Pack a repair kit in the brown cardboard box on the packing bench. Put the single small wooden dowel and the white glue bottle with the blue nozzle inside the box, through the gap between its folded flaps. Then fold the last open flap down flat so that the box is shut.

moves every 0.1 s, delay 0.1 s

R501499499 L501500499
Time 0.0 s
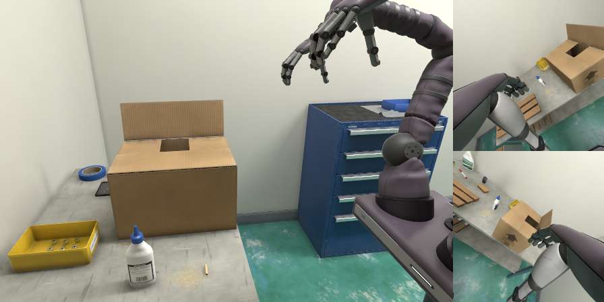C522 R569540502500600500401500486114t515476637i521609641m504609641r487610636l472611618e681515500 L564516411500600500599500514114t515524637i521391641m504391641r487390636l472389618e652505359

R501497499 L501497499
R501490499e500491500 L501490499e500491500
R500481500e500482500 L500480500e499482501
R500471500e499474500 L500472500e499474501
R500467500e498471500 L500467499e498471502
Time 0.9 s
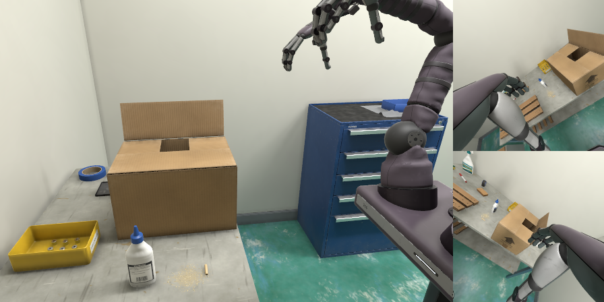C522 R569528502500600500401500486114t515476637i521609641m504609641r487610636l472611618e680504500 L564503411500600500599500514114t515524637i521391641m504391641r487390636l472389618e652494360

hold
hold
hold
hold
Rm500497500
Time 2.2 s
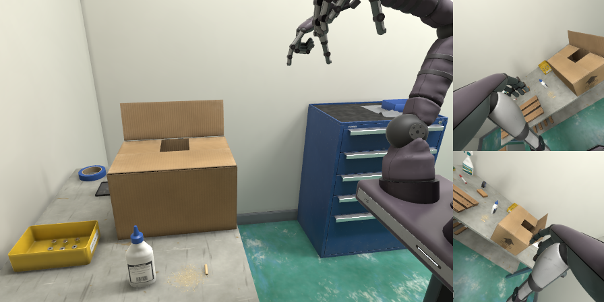C522 R569525502500600500401500486082t515475637i515609641m507535586r491531576l477531567e681500500 L565500411500600500599500514114t515524637i521391641m504391641r487390636l472389618e652490359

R495504494t500511502i500488500
R489512486i500488500
R479523475t500512501i500488500
R471532466t500514500i500488500
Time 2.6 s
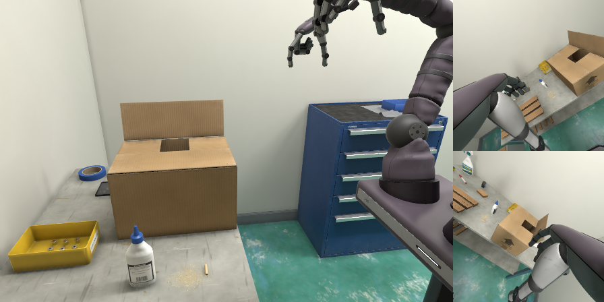C522 R567527500500600500401500486066t515486639i515598641m506535580r491532570l478532563e680499500 L565500411500600500599500514114t515524637i521391641m504391641r487390636l472389618e652490359

R466537460t500513499i500488499
R463540457t500512493i500488493
R463541456t500512485i500488486
R463542456t500510484i500488484
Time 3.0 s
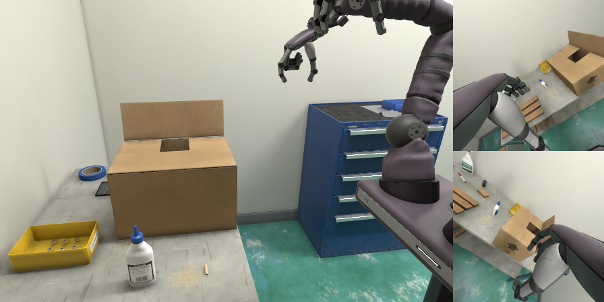C522 R556538487501600500401501486041t515502636i515582636m506535580r491532570l478532563e674496499 L564500411500600500599500514114t515524637i521391641m504391641r487390636l472389618e652490359

R463542456t500510489i500489489
R463542456t500512495i500489495
R463542456t500511498i501489499
R463542456t500502500i500499500
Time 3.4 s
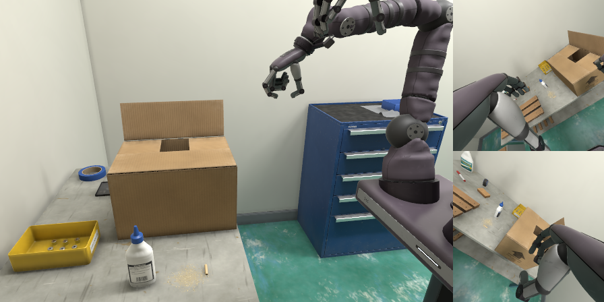C522 R544552474501600500401501486019t515517622i515567622m506535580r491532570l478532563e662493498 L564500411500600500599500514114t515524637i521391641m504391641r487390636l472389618e652490359

R463543457t500505499i501495498m500500498r500500498l500500498
R463543457t500499500i500497500m501500500r500499500l500499500
R463543457t500501500r500500501l500500501
R463543457t501502500m500500501l500500501 L501499500
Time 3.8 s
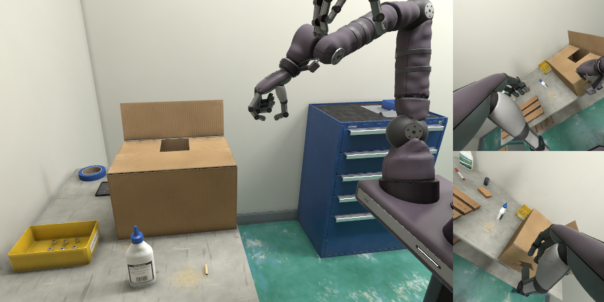C522 R532565460501600500401501486012t515521621i516561622m507535579r491532569l478531562e645491498 L564500411500600500599500514114t515524637i521391641m504391641r487390636l472389618e652490359

R463543456t500507499i501494498m500500499r500501499l500501499
R464544457t500501500i500500501m499500500r500500499l500500499
R464544457t500503500i501496499m500500499
R464545458t500499501i499503501m500500501r500499501l500500501
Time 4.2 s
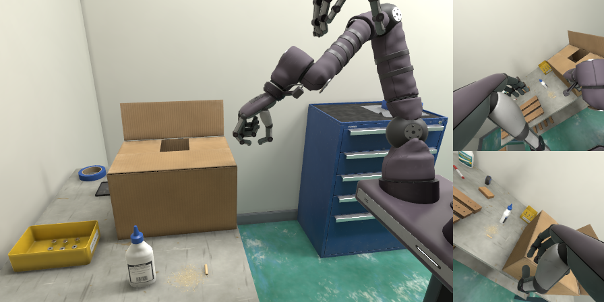C522 R520580447501600500401501486008t516524621i516559622m507535579r491533569l478532562e623495500 L564500411500600500599500514114t515524637i521391641m504391641r487390636l472389618e652490359

R464545459r500500501
R465546460
R465547461
R466548461500501502500
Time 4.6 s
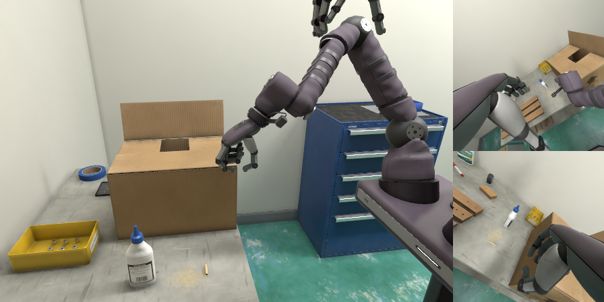C522 R509594433501600500401501485009t516524622i516561623m507535580r491532570l478532563e601503499 L564500411500600500599500514114t515524637i521391641m504391641r487390636l472389618e652490359

R466550462
R467551464e447543476
R469553466
R471556469
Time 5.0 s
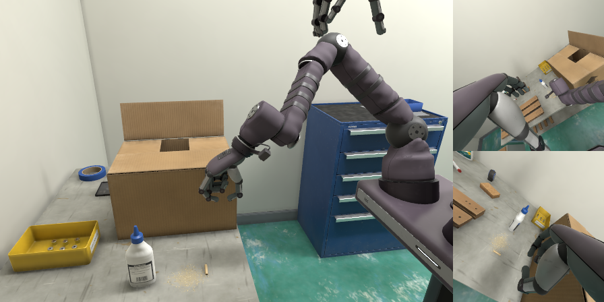C522 R498610421501600500401501486009t516524622i516561623m507535580r491532570l478532563e583515491 L564500411500600500599500514114t515524637i521391641m504391641r487390636l472389618e652490359

R475556473
R478555477
R483545483
R488534488
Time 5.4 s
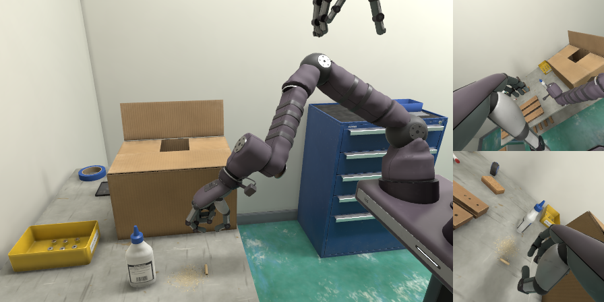C522 R490630411501600500401500486009t516524622i516561623m507535580r491532570l478532563e568532482 L564500411500600500599500514114t515524637i521391641m504391641r487390636l472389618e653490359

R493520493
hold
hold
hold
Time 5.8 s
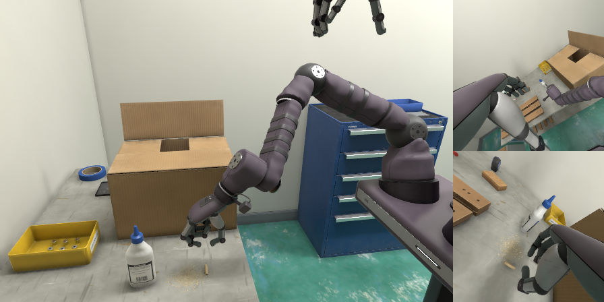C522 R488635410500600500401500486009t516524622i516561623m507535580r491532570l478532563e566536480 L564500411500600500599500514114t515524637i521391641m504391641r487390636l472389618e653490359

hold
hold
hold
R502498501
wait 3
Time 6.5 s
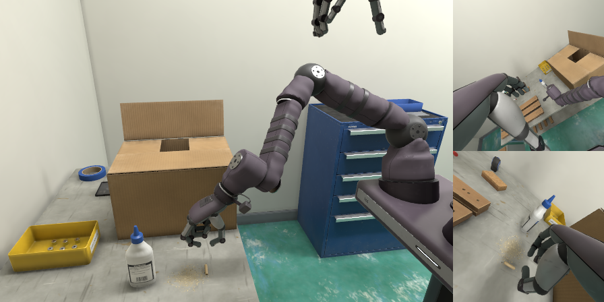C522 R488635410500600500401500486009t516524622i516561623m507535580r491532570l478532563e566536480 L564500411500600500599500514114t515524637i521391641m504391641r487390636l472389618e653490359

R500508497t500502500i500498500
R500518495t500503499i500497499m500500499r500500499l500500499
R500528492t500501500i500499500m500501500r500499500l500499500
R500533492t501504499i501496498m500501499r500500499l500500499
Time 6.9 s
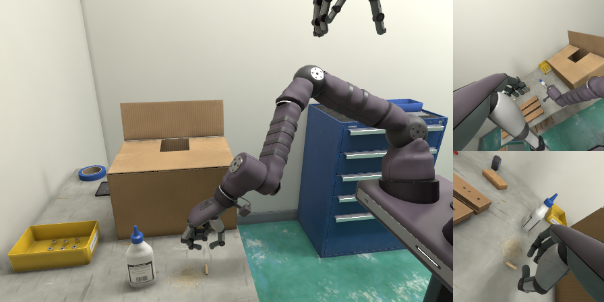C522 R488638409500600500401500486006t516526621i516559622m507534579r491532570l478532562e565537479 L564500411500600500599500514114t515524637i521391641m504391641r487390636l472389618e653490359

R500533494t500498500i500500501m500500501r500500501l500500501
R500531496t500502499i500496499m500500499r500501499l500500499
R500525499t500498501i500501501m500500501r500500501l500500501
R501520500500499500500
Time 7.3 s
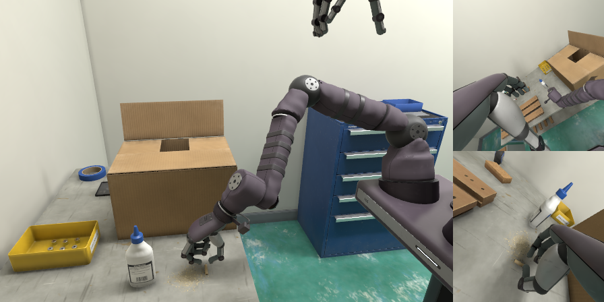C522 R487649407500600500401500486004t516527621i516557622m507535579r491533570l478532562e562544477 L564500411500600500599500514114t515524637i521391641m504391641r487390636l472389618e653490359

R501514501
R501510500
R501506500
Rl500500499
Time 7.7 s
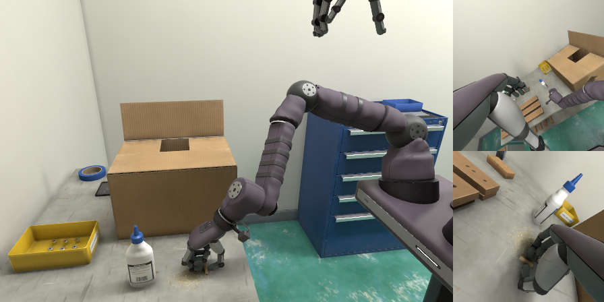C522 R487654407500600500401500486007t516525622i517558623m507535580r491532571l478532563e561548476 L564500411500600500599500514114t515524637i521391641m504391641r487390636l472389618e653490359

hold
Ri499500500
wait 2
Rt501505500i500496500
hold
Ri501496500
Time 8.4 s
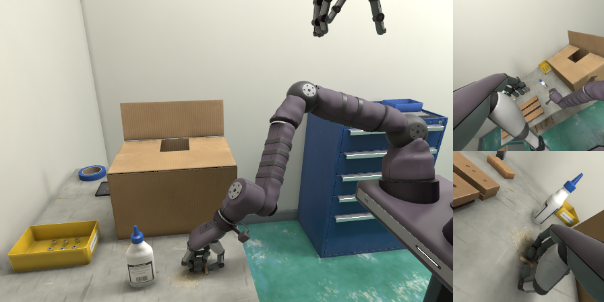C522 R487654407500600500401500486006t516526621i516558622m507535580r491532571l478532562e561549476 L564500411500600500599500514114t515524637i521391641m504391641r487390636l472389618e652490359

Ri500496500
Ri500496501
Rt499496501i500496501
Ri500496501
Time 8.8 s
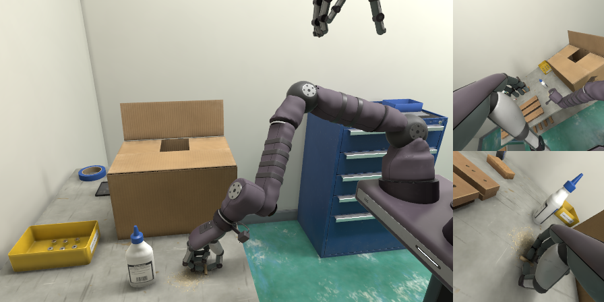C522 R487654407499600500401499486000t517530621i517553622m507535580r491532571l478532562e561549476 L564500411500600500599500514114t515524637i521391641m504391641r487390636l472389618e652490359

Rt500497500i501495500
Ri500495500
Rt500501500i500499500
Rt500504499i500498499m500500498r500500498l500500499
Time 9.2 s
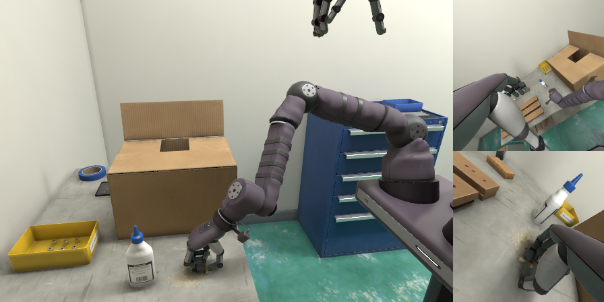C522 R487654407499600500401499486000t516527621i518548622m507535580r491532571l478532562e561549476 L564500411500600500599500514114t515524637i521391641m504391641r487390636l472389618e652490359

Rt500505499m500500496r500500496l500500497
Ri501497499
Rm500500496r500500496l500501497
Ri501496499m500500496r500501496l500501497
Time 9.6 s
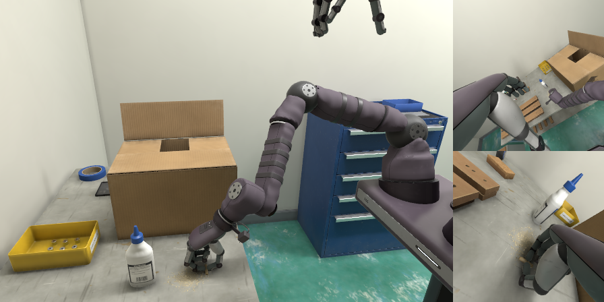C522 R487654407499600500401499486000t516530621i518548622m507535576r491532567l478532560e561549476 L564500411500600500599500514114t515524637i521391641m504391641r487390636l472389618e652490359

Rm500500496l500501497
Rm500500496r500501497l500501497
Rm500500496r500501497l500501497
hold
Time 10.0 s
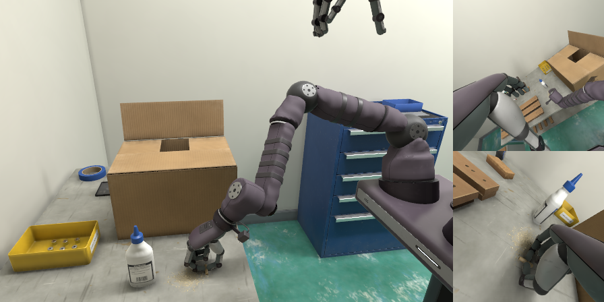C522 R487654407499600500401499486000t516531621i518548622m507535572r491533563l478533556e561549477 L564500411500600500599500514114t515524637i521391641m504391641r487390636l472389618e652490359

R502498499m500501498r500501498l500501498
R502494499
R502490499
R502487500
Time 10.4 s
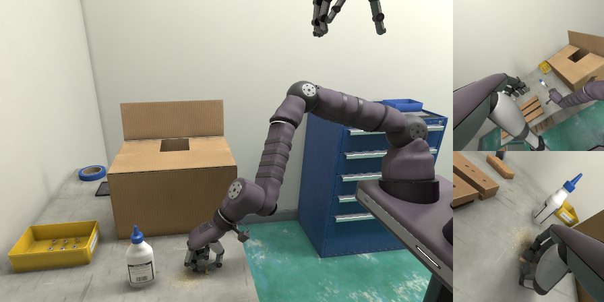C522 R487653407500600500401500486000t516531621i518548623m507536568r491534560l478534553e561548476 L564500411500600500599500514114t515524637i521391641m504391641r487390636l472389618e652490359

R501484500i500496497r499501499
R501482501
R501478500
R501477500
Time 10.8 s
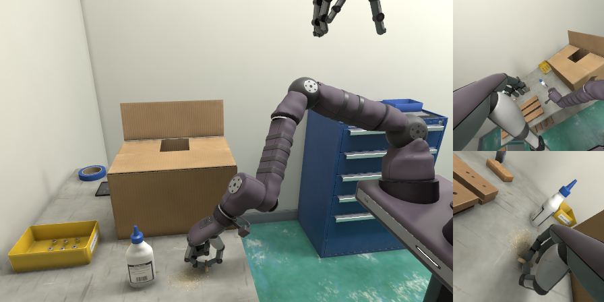C522 R487649407500600500401500486000t516531621i517548623m507536568r491535559l478534553e562545477 L564500411500600500599500514114t515524637i521391641m504391641r487390636l472389618e653490359

R501481500
hold
hold
hold
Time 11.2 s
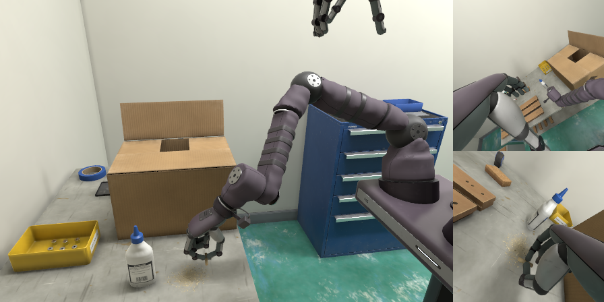C522 R487643407500600500401500486000t517531621i517548623m507536568r490535559l478534553e563541477 L564500411500600500599500514114t515524637i521391641m504391641r487390636l472389618e653490359

hold
R500487502499504499500
R498473505499509498500e506488502
R496455509498514497500
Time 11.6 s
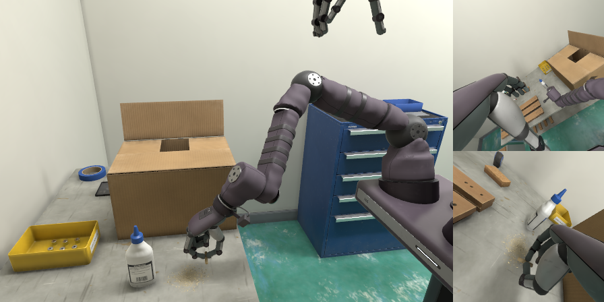C522 R487642407500600500401500487000t517531621i517548623m507536568r490535559l478534553e564541477 L564500411500600500599500514114t515524637i521391641m504391641r487390636l472389618e653490359

R494443513497518496500
R492436517496520496500
R490433521496521496500
R488435526496522496500
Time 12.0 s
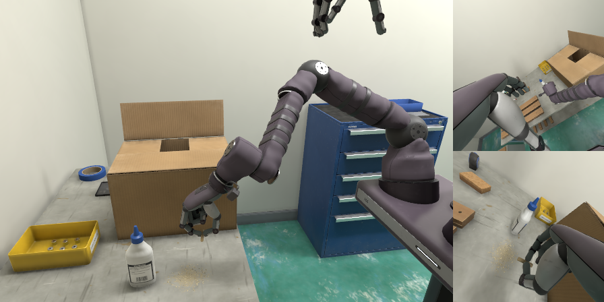C522 R485625411504600495400504507000t517531621i517548623m507536568r490535559l478534553e567533478 L564500411500600500599500514114t515524637i521391641m504391641r487390636l472389618e652490359

R487437531496522496500e512482507
R486440535496522496500e510486509
R485443540496521497500
R484447545495521497500
